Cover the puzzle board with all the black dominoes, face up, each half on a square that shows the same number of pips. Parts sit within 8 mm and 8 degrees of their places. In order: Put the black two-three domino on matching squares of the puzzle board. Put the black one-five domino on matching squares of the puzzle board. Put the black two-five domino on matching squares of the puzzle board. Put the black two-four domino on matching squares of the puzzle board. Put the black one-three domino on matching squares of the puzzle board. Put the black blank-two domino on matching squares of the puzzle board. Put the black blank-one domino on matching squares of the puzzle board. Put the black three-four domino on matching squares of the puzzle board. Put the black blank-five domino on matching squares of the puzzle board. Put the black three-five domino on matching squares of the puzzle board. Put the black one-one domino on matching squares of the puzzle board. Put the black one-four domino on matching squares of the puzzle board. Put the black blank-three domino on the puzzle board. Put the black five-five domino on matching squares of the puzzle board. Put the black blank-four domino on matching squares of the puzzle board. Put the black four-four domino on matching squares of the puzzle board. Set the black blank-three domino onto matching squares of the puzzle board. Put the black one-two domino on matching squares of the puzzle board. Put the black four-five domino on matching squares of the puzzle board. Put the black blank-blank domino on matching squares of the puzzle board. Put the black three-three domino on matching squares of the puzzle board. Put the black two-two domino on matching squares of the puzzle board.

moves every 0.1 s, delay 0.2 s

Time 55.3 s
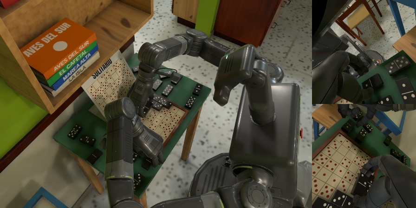C556 R493708384510598516448518417051t515514624i524580625m507580625r490542556l478542551e542688453 L497711333501600500415501553036t515479625i524428626m506428625r490460566l478461560e487669275

hold
hold
hold
R501504500 L501505500500501501500
R502510500500499500500 L501510500e500499500
R501512500 L501512500e500498501
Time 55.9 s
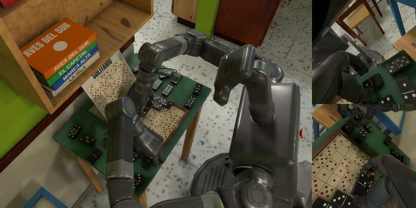C556 R493708384510598516448518417051t515514624i524580625m507580625r490542556l478542551e542688453 L497711333501600500415501553036t515479625i524428626m506428625r490460566l478461560e487669275

R501509501 L501510500e500497501
R501505502 L501508500500501500500e500497501
R500504503 L501505500e500497502
R500501503 Le501496500
R501501502
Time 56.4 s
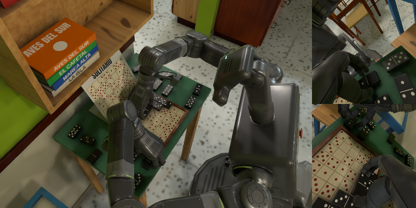C556 R493713384510598516448519416051t515514624i524580625m507580625r490542556l478542551e543692453 L497716333500600500416500554036t515479625i524428626m506428625r490460566l478461560e487668275

hold
hold
L500499500
hold
hold
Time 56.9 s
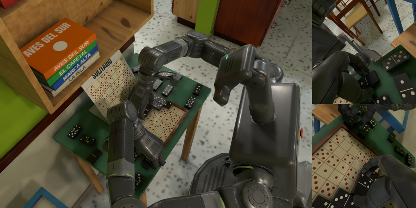C556 R493714385510598516448518416051t515514624i524580625m507580625r490542556l478542551e543692454 L497717333500600500416500554036t515479625i524428626m506428625r490460566l478461560e488667275

Rt501508499i500496500m499496499 Lt500494500i500506500m500505500
Rt501500500i500499500m500499500
R501498500t500499500i500501500m500501500 Lt500495500i500507500m500505500
Rt500499500i500502500m500502500 Lt500495500i500507500m500505500
Rt500498500i500502500m500502500 Lt500500499i500502500m500505500
Rt500497500i500503500m500503500 Lt500497499i500503499m500501499
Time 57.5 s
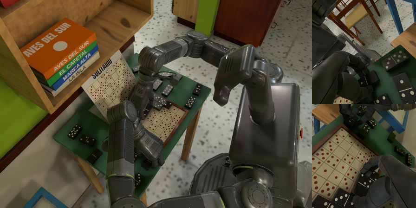C556 R493714385510598516448518416055t516512624i524581625m507581625r490542556l478542551e543692454 L497717333500600500416500554026t515474625i524434626m506433626r490460566l478461560e488667275

Rt500496500i500504500m500505500r500500503l500499503 Lt501491498i499505498m500502498r500500499l501500499
Rm499506500r500499504 Lt501485497i499507498m500504498r500500497l501499497
Rr500498507l501498506 Lt502483496i499508498m500506498
Ri499501500m499503500 Li499509498r500500497l501499497
Rr500500504l500500503 Lr500500497l501500498
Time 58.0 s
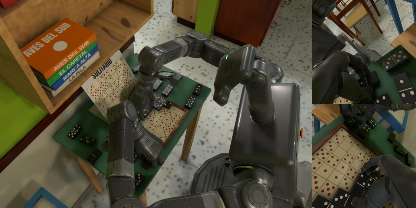C556 R493713385510598516448518416064t515508624i524586625m507587625r490541559l478541554e543692454 L497717334500600500416500554024t515474624i524435626m506434625r490460564l479461558e488667275

R500498501r500500502l500500502 Li498509497m499507498l500500498
R500495501r500500502l500500502 Lr500500497l500500498
R501490500
R502487502500502500500m499500500r500500501 Lm500506498r500499497l500499498
R505486508499507501500m500499500
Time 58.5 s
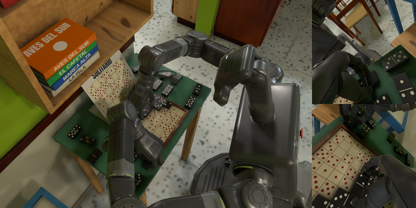C556 R493712385510598516448518416065t516507624i523586625m506588625r490540565l478539559e543692454 L497717334500600500416500554023t515473625i524436626m506435625r490460560l479460554e488667275

R509487518498515501500m500498500 L501494500
R513490530498525502500 L501486500r500499498l500499498e503485501
R515494542498534503500e538496532 L503480503500497500500e504480503
R516497551497540504500 L505478508500493500500e503484505
R515499556498544504500 L510482518500485500500r500498499e501490509
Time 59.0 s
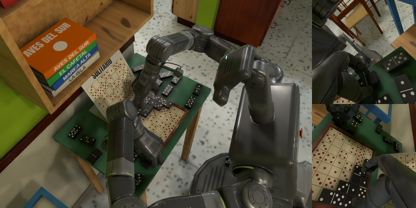C556 R496707394511599511428515432064t516507624i523586625m506587625r490540566l478539559e549689459 L497714333500600500416500554023t515473625i524436626m506435625r490459557l478459551e488665275

R512500558498544504500 L515487529500475500500
R509501559499544505500 L521493539500467499500
R506502561500544505500 L524496545500461499500
R503503560501542504500 L527498549500457499500
R500505556502538503500 L527499549501456499500e501494508
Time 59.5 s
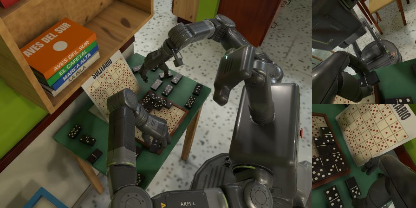C556 R502707423506600499400506502064t516507624i523586625m506587625r490540566l478539559e573688474 L504707347501600500402501517023t515473625i524436626m506435625r490457556l478458551e489659279

R499507545502531503500 L527500549502457499500e503488507
R499506531502522502500 L527500550502456499500e505483509
R499504517502512501500 L525501547502458499500e508477512
L524501543503461499500e511472515
L520503533502469499500e512473516
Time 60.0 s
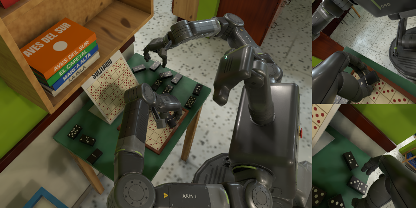C556 R501710447500600499415501553064t516507624i523586625m506587625r490540566l478539559e583689477 L517707373502600500417502444023t515473625i524436626m506435625r490457556l478458551e490654285

L514503523502478499500
L507501513502488500500
hold
R500499498500500500500
hold
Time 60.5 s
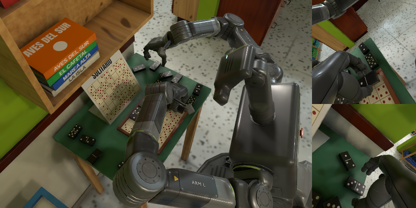C556 R501711448500600500416500555064t516507624i523586625m506587625r490540566l478539559e583689477 L524709387502600503446504416023t515473625i524436626m506435625r490457556l478458551e495642292

R501499499
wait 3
L501500498
hold
L500499498500499500500
hold
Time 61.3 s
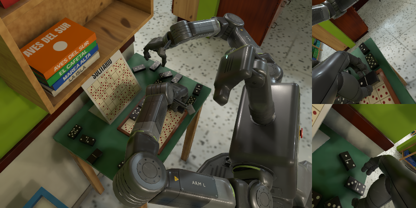C556 R501711447500600500416500555064t516507624i523586625m506587625r490540566l478539559e583689477 L524709387502600504446504416023t515473625i524436626m506435625r490457556l478458551e495641292

hold
R500498498t499504500i500497500m500497500 L500504499499499501500
R499499497t499509500i500492500m500492500 L500508500499498501500
R499500498t500513500i500488500m500488500 L500510500
R500502499t500502500i500496500m500495500 L499508500
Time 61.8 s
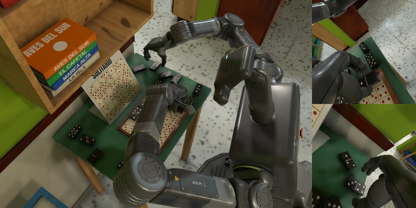C556 R501711447500600500417500555061t515509624i523585625m506585625r490540566l478539559e583689477 L523710386502600503447503415023t515473625i524436626m506435625r490457556l478458551e496641292

R501502499t500504500i500498500m500498500 L499506500
R501501499t500499500i500498500m500498500 L499504500
R501501499t500503500i500495500m500495500 L500502501
R501501499t500504500 L501501501
R500502499t500505500i500498500m500499500
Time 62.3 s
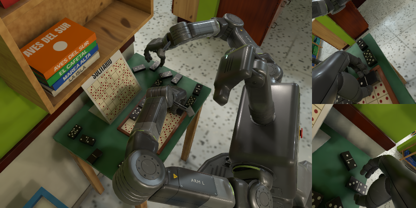C556 R501712447500600500416500555044t515517624i523576625m506576625r490540566l478539559e583689477 L523714387502600503448503415023t515473625i524436626m506435625r490457556l478458551e495642294

R500502499t500501500m500499500 L500500500
R500503499t500502500i500498500m500498500
R501504499t500507499i500495499m500495499r500500498l501500499
R501505499t500501500i501500500m501500500r500500501l501500500
R500505499i500502500r500500501
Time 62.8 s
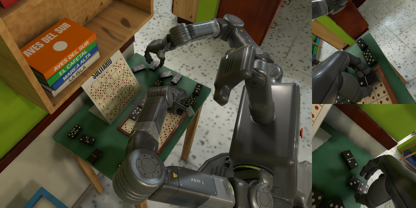C556 R501714447500600500416500555035t515521624i523572625m506572625r490540566l478539559e583690477 L523715388502600503448503415023t515473625i524436626m506435625r490457556l478458551e495642294

R500504499
Rt500498500m500501500
R501500499
hold
hold
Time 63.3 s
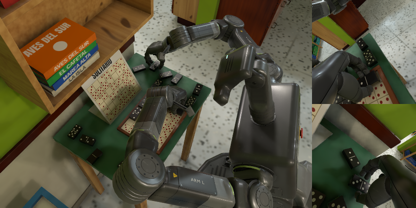C556 R501716447500600500416500555036t515522624i523572625m507572625r490540566l479539559e584691477 L523715388502600503448503415023t515474625i524436626m506435625r490457556l478458551e495643294

hold
Rt500505500i500496500m500495500 Lt500492498i500504499m500503499
L501499500t499500500i500501500m500501500
Ri500496500 L501498500t500501500i500499500m500499500
Rt500504500i500496500m500495500 L501497500t500501500i500498500m500498500
Ri500496500 L501492500t500501500i500497500m500497500
Rt500499500i500496500m500501500 L501486499500499500500t500502500i500497500m500497500
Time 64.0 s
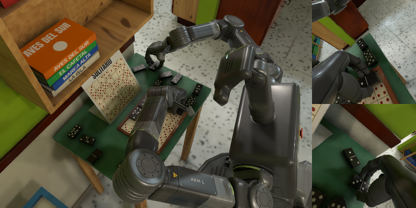C556 R501717447500600500416500555027t515526624i523568625m507568625r490540566l479539559e584691477 L523714388502600503448503415027t515476625i524435626m506434625r490457556l478458551e495642295

Rt500503499i500500499m500499499 L499483495500495500500t500507500i500491500m500492500r500502504l500501503
R501497499t501509498i500498499m499496498r500500498l500500499 L496484489500489500500t500512500i500487500m500487500e507488484
R501490499t501515497i499496499m499493498r500500497l500500497 L491488480500478500500t500515500i500484500m500484500r500502507l501502506e514480474
R500482498t501514497i499494499r500500497 L488492473500469500500r500500504l501500504e522472468
R501482496500497500500i499493499m500493498r500500497l501500497 L488496473500468500500r500500504l500500503e527469473
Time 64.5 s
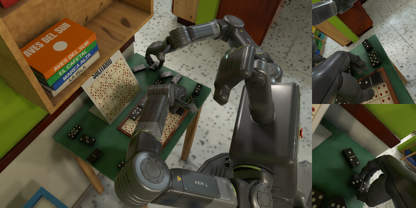C556 R501716447500600500416500555025t515527624i524567625m506566625r490540565l479539559e584691477 L522708386501600503457503410048t515485625i524422626m506422626r490459559l478459553e497639291

R502485494500495499500m500492497r500500497 L490497476500471500500l500500502
R503489493500493499500r500500497l501501498 L490499479499474500500r500500502e535466492
R503488491500491499500r500500497l500500498 L490499478499474500500e523481488
R505491484499484499500 L489500476499472500500t500499500r500501501l501500501e506499481
R506493478499478498500m500493498r500501497l500500498 L488499474499469500500r500501501e498507478
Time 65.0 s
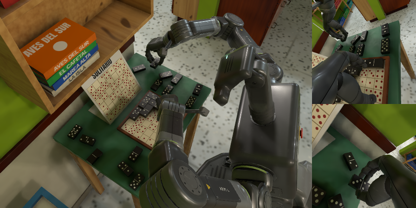C556 R501709445501600500413501549024t515528624i523566626m506566625r490540561l479540555e582689477 L516707373500600503507503400065t515493625i524414626m506414625r490459564l478460558e512622280

R508495472499472498500 L486498472500466500500r500501501e498509479
R510496466499463497500 L484498468500460500500l500501501e494513480
R511498459500455496500r500501499l500501499 L482499464500455500500e489519483
R509498456500451496500 L480500461499452500500e484522488
R507499457501451495500 L480500460499451500500e481523495
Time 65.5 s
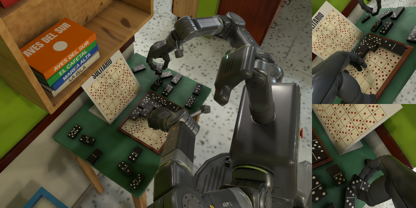C556 R506707432506600500400506501024t515528624i523566626m506566625r490541557l479540552e584688478 L509707359499600502563502422064t515493625i524414626m506414625r490460566l479461559e513624269

R505499458501451496500r499501499l500501499 L480500460499451500500e479525499
R504499459502451496500 L481500460499451500500e477528502
R503499460503451497500 L481502460499451499500e481525503
R501498461503450497500 L481502460499451499500e489514502
R499499463504451498500 L481503460499452499500e496506501
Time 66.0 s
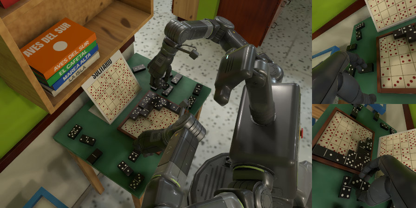C556 R509707411509599510434514426024t515528624i523566626m506566625r490542556l478542551e572690473 L499707339498600501600502496064t515493625i524414626m506414625r490460566l479461560e504637264

R497499465504451499500 L482503461499453499500e500501499
R496500467504451500500 L483506464499456499500e502498500
R494500469504451500500e460487466 L486506470499463499500
R493499470504451501500e466475468 L491504479499474499500
R491499472504453502500e472466470 L495502487499484499500
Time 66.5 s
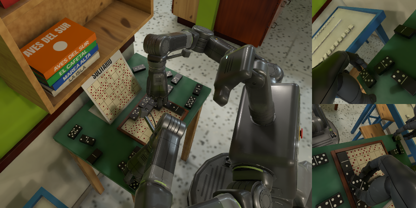C556 R507707394497598521515521403024t515528624i523566626m506566625r490542556l478542551e549690459 L489709320499600501572500569064t515493625i524414626m506414625r490460566l479461560e503640263

R491500476503456503500e478465472 L498501494500492500500
R491500481502462503500e484467475
R493500488501474502500e490476482
R496500493501484502500e494488488
R499500498500493501500
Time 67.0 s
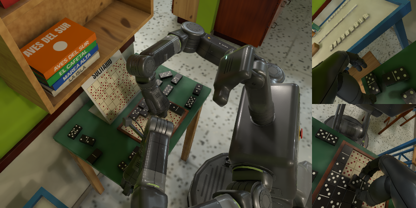C556 R501707381479596517576528441024t515528624i523566626m506566625r490542556l478542551e535674444 L487711315500600500556500583064t515493625i524414626m506414625r490460566l479461560e503641261

hold
hold
hold
hold
hold
Rt500513497i499493498r500501500
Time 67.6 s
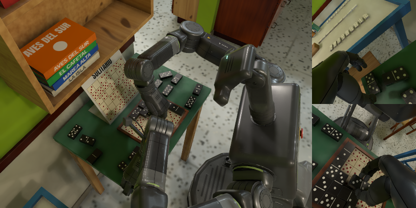C556 R500707380476596515581528448024t515528624i523566626m506566625r490542556l478542551e534671441 L487711315500600500557500582064t515493625i524414626m506414625r490460566l479461560e503641262

R501499501 L502498501
hold
L501498501
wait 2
L501482501
L501465501499500500500
L501455501
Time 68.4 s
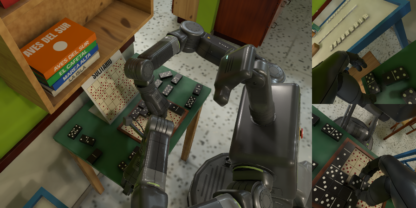C556 R500707380476596515581528448024t515527624i523566625m506566625r490543556l478542551e534671442 L487710315500600500557500582064t515493625i524414626m506414625r490460566l479461560e503641262

L502459500
L501473500
L501489500
hold
hold
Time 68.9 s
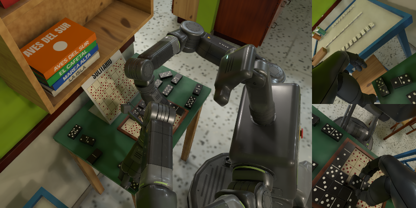C556 R501707380476596515581528448024t515527624i523566625m506566625r490543556l478542551e534671442 L487693316500600500557500582064t515493625i524414626m506414625r490460566l479461560e508635260

hold
R501505501
R501511501
R501513502
R501509502
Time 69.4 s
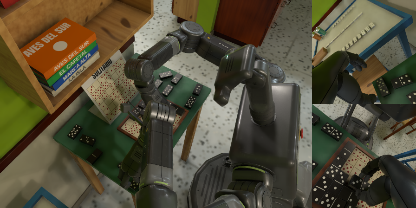C556 R500709380476596515581528448024t514527624i523566625m506566625r490543556l478542551e534672442 L487693315500600499557501582064t515493625i524414626m506414625r490460566l479461560e508635260

R501506502
R501504502
R501502502
R501501502
hold
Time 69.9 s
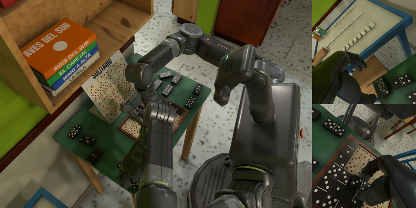C556 R500713381476596515581528448024t514527624i523566625m506566625r490543556l478542551e534675443 L487693316500600499557501582064t515493625i524414626m506414625r490460566l479461560e508635260

hold
hold
Rt501507498i500497499m500496498 L501516501
R501498501t500501500i500500501m500499500 L501533501
R500498501t500499500i500501500m500501500 L501543500500501500500e487515506
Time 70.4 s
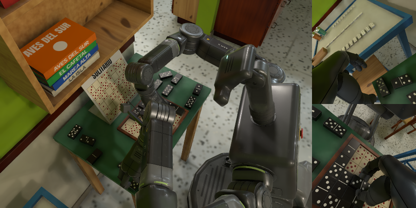C556 R500714381476596515581528448024t514527624i523566625m506566625r490543556l478542551e535675443 L487693316500600500557501582064t515493625i524414626m506414625r490460566l479461560e508635260

R500496501t500499500i500502500m500502500 L501540500e488514506
R500492501501500501500t500498500i500502500m500502500 L502525500
R501487501t500497500i500502500m500502500
R502486501500505500500t500495500i500504500m500504500r500499502l500499503e502490501
R503487503499511499500r500498506
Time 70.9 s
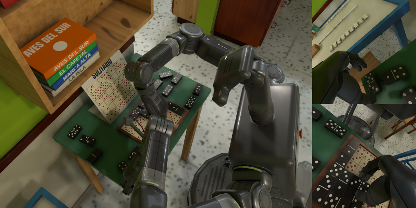C556 R500712382476596516580529448029t514525625i523569626m507568626r490543556l478542551e534675443 L487711316500600499557501582064t515493625i524414626m506414625r490460566l479461560e502641262

R504490507498522498500t501498500r500500505l501498506
R506493511497533498500r500499503l501499503
R507496514497542498500r500500502l500500503e523500528
R507497516496546498500r500500502l500500502e528499531
R506498518496548499500r500500502e532499532
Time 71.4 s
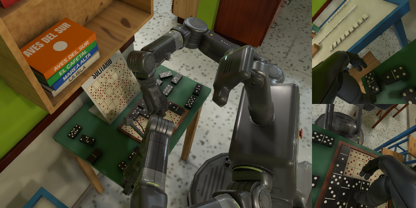C556 R502707385485597521557526422036t515521625i523572626m507572626r490541562l478540556e538672448 L487711316500600500557500582064t515493625i524414626m506414625r490460566l479461560e502641262

R505499519495550500500r500500502e536500532
R504499519495549500500l501500501e537499529
R504498520495548501500r500500502e538497526
R503499521496549502500r500499501
R502499521496548503500r500499501l500499501
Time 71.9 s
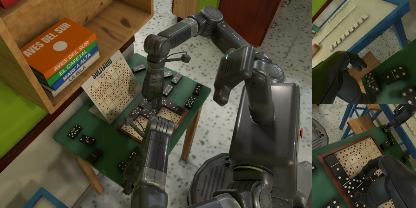C556 R505707394504598518478518404036t515521625i523572626m507572626r490541565l479540559e555670463 L487711316500600500557500582064t515493625i524414626m506414625r490460566l479461560e502641262

R502500522496549503500
R501500523497549503500
R500500522498548504500e521492507
R499501523498549505500e514492503
R498502523499549505500e506493501
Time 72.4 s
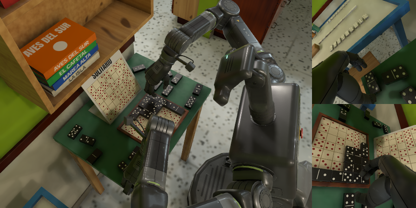C556 R505707405509599505412510453036t515521625i523572626m507572626r490540566l478539560e572669473 L487711316500600499557500582064t515493625i524414626m506414625r490460566l479461560e502641262

R497503524500548504500e496493497
R496504522501545504500e489494495 L500499500
R496504519502540504500e485494494
R497504514502529503500e485496493
R498503509501519501500e488499495
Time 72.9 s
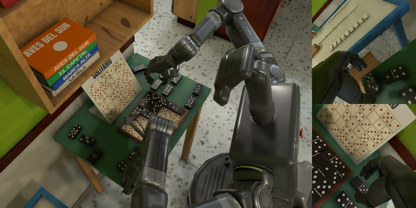C556 R503709417502600499405502532036t515521625i523572626m507572626r490540566l478539560e575665473 L487711316500600499557501582064t515493625i524414626m506414625r490460566l479461560e502641262

R500501504501509500500e493499497
hold
hold
R501498499500500500500
hold
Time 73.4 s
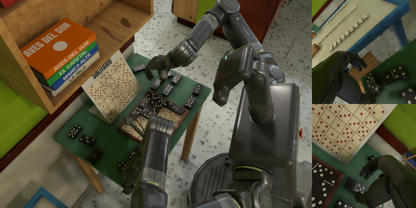C556 R502711420500600500416500554036t515521625i523572626m507572626r490540566l478539560e571664471 L487711316500600499557501582064t515493625i524414626m506414625r490460566l479461560e502641262

hold
hold
hold
R500500499 L500500499
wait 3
R502504499 L501503500
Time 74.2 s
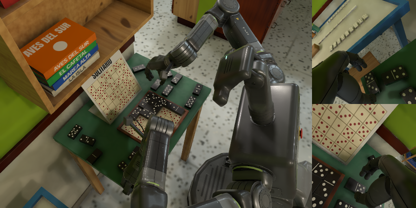C556 R502711420500600500416500554036t515521625i523572626m507572626r490540566l478539560e570664471 L487711316500600499557501582064t515493625i524414626m506414625r490460566l479461560e502642262

R502509499 L502508500501500500500
R502512499 L502512499
R501510499 L501511499
R501507499 L501508499
R501504500 L501504500
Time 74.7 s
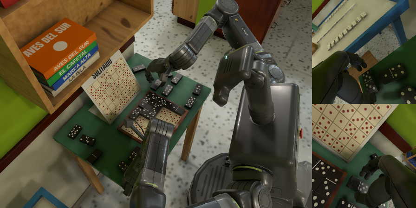C556 R502715420500600500416500554036t515521625i523572626m507572626r490540566l478539560e570666471 L487715316500600500557500582064t515493625i524414626m506414625r490460566l479461560e501643262

R501502500
L500500500
hold
hold
hold
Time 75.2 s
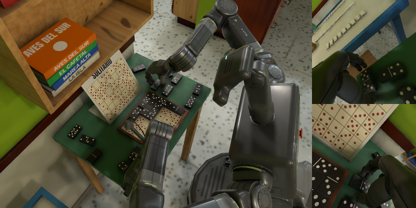C556 R502717420500600500416500554036t515521625i523572626m507572626r490540566l478539560e570667471 L487717316500600500557500582064t515493625i524414626m506414625r490460566l479461560e500644263

Rt500506500i500494500m500494500 Lt500497500i500504500m500505500
hold
Rt500505500i500494500m500494500 Lt500497500m500505500
Rt500505500i500494500m500494500 Lt500497500i500504500m500505500
Rt500502499i500498499m500498499 Lt500497500i500504500m500505500
Rt500508498i500496499m499497498r500500499l501501499 Lt500501500i500505500m500501500
Rt501514496i499495498m499495497r500500497l501500497 Li500506500
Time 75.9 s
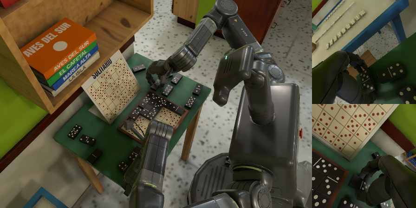C556 R502717420500600500416500554026t515525625i524566626m507566626r490540566l478539560e570667471 L487717316500600500557500582056t515490625i524419626m506420626r490460566l479461560e500644263

Rt501516496i499493498m500494498l501500497 Lt500497499i499502499m500503499
Rm500493498r500500497l501500497 Lt500489499i499502499m500505499r500499498l500499498
Rr500500497l501500497 Lt501483498i499504499m500507498r500500497l501500497
R501494499 L501495499t501485499i500506500r500500497l501500497
R501485499r500500497l500500498 L501489499t501484498i500508499m500509498r500500497l501499497
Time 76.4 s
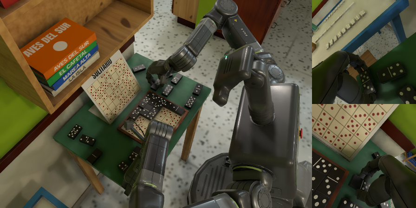C556 R502717420500600500416500554024t515527624i524565625m507566625r490540563l479539556e570667471 L487717316500600500557500582053t515490624i524422625m506422625r490460565l479461559e500644263

R500479497499498500500 L501483500r500500497l501500497
R499478493499494499500r500501497l500501498 L501480500i499508499r500500497l500500498
R496482485499485497500e497491496 L501481500r500500497l500500498e506491499
R492486474498475496500e493494495 L501484500
R489491464498466494500r500501498l500501499e487496493 L501489500r500499498l500499498
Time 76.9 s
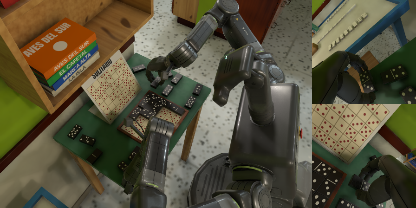C556 R502710419501600499414501551023t515527624i524565625m506565625r490540559l479540553e570665471 L487711316500600500557500582051t515489624i524422625m507423625r491460560l479461555e502642261

R488497459498461493500
R487499455499457492500
R487500454500456492500i499492498r499502499l500501499 Lr499499498l500499499
R487499453501456493500
R487499453502456493500
